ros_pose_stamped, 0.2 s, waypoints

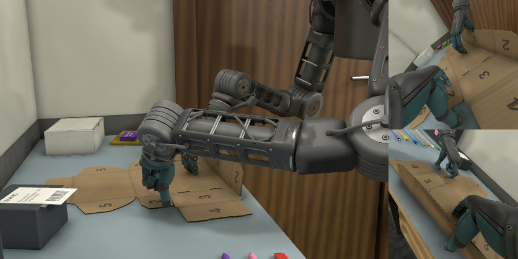R 403 -6 20, -6 -4 -100, 82 57 -7, 68, tips 15 6 124, 20 89 126, 4 88 125, -12 89 122. L 493 205 11, 4 -10 -99, -29 95 -10, 33, tips 16 -14 108, 16 -80 109, 6 -44 74, -10 -40 66. Base. Camera 366 1053 349, 6 -97 -21, -100 -6 -2
right_pose: {position: {x: 0.4029, y: -0.0059, z: 0.0204}, orientation: {x: -0.465, y: -0.885, z: 0.032, w: 0.016}}
right_gripper: {position: 0.0680}
right_thumb: {thumb_x: 0.0152, thumb_y: 0.0056, thumb_z: 0.1243}
right_index: {index_x: 0.0205, index_y: 0.0888, index_z: 0.1257}
right_middle: {middle_x: 0.0039, middle_y: 0.0884, middle_z: 0.1253}
right_ring: {ring_x: -0.0124, ring_y: 0.0892, ring_z: 0.1217}
left_pose: {position: {x: 0.4928, y: 0.2054, z: 0.0109}, orientation: {x: -0.150, y: 0.987, z: -0.051, w: 0.012}}
left_gripper: {position: 0.0329}
left_thumb: {thumb_x: 0.0157, thumb_y: -0.0137, thumb_z: 0.1083}
left_index: {index_x: 0.0157, index_y: -0.0797, index_z: 0.1087}
left_middle: {middle_x: 0.0065, middle_y: -0.0436, middle_z: 0.0744}
left_ring: {ring_x: -0.0099, ring_y: -0.0403, ring_z: 0.0661}
base: {forward: 0.0000, left: 0.0000, turn_left: 0.000}

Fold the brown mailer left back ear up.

right_pose: {position: {x: 0.3996, y: -0.0078, z: 0.0077}, orientation: {x: -0.464, y: -0.884, z: 0.050, w: 0.026}}
right_gripper: {position: 0.0725}
right_thumb: {thumb_x: 0.0148, thumb_y: 0.0069, thumb_z: 0.1246}
right_index: {index_x: 0.0214, index_y: 0.0929, index_z: 0.1257}
right_middle: {middle_x: 0.0034, middle_y: 0.0927, middle_z: 0.1270}
right_ring: {ring_x: -0.0125, ring_y: 0.0897, ring_z: 0.1217}
left_pose: {position: {x: 0.4928, y: 0.2053, z: -0.0001}, orientation: {x: -0.147, y: 0.988, z: -0.050, w: 0.012}}
left_gripper: {position: 0.0332}
left_thumb: {thumb_x: 0.0158, thumb_y: -0.0140, thumb_z: 0.1083}
left_index: {index_x: 0.0157, index_y: -0.0798, index_z: 0.1087}
left_middle: {middle_x: 0.0065, middle_y: -0.0436, middle_z: 0.0745}
left_ring: {ring_x: -0.0099, ring_y: -0.0404, ring_z: 0.0665}
base: {forward: 0.0000, left: 0.0001, turn_left: 0.000}
